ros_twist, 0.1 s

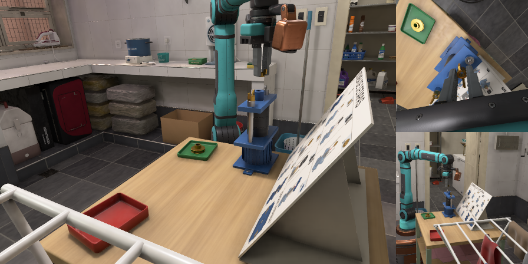R 577 141 1051, 0 0 -100, -59 81 0, 17. Camera 1333 107 1170, -91 -18 -36, -18 98 -5

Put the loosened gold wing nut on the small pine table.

twist: {linear: {x: 0.174, y: -0.197, z: -0.099}, angular: {x: 0.01, y: 0.02, z: -0.22}}
gripper: {position: 0.000}
